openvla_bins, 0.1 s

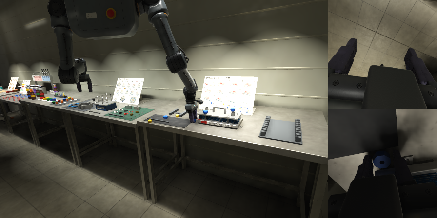R 215 76 1308, 19 96 22, 57 -29 77, 41. L -613 -144 1425, 7 95 30, 94 3 -34, 94. Base. Camera 505, -8 -95 -30

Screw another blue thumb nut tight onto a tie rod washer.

128 128 128 128 128 128 2 128 128 128 128 128 128 255 128 128 128
